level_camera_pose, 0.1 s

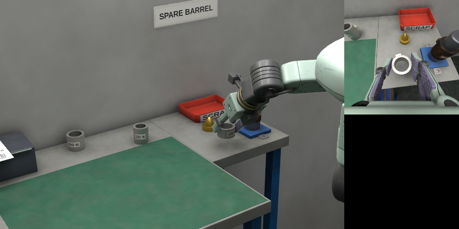R 124 607 1323, -30 73 62, 90 0 43, 44. Base. Camera 668, -1 40 92, 100 3 0
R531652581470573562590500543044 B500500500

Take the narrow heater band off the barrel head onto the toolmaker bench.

R531656581470573562590500543036
